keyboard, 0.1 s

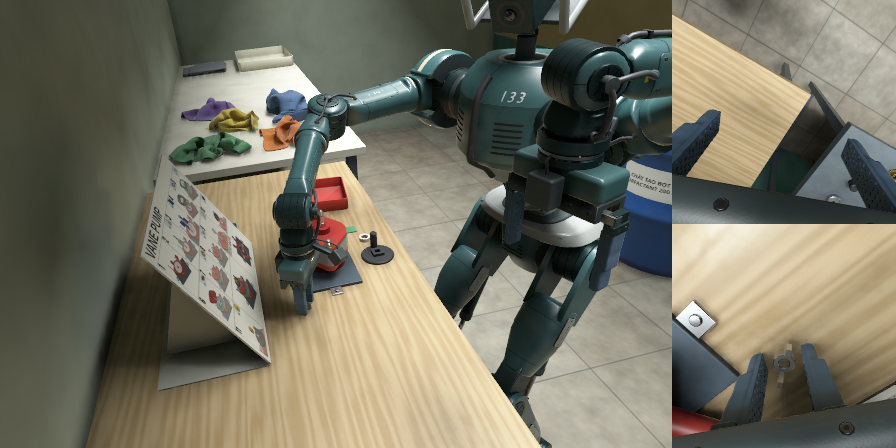R -108 610 765, -1 100 1, -24 1 -97, 32. L 232 335 483, 0 100 0, 50 0 -86, 110. Base. Camera 624, -4 49 87, 100 8 0

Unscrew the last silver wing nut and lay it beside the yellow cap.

R> d1 r11 w2 e1
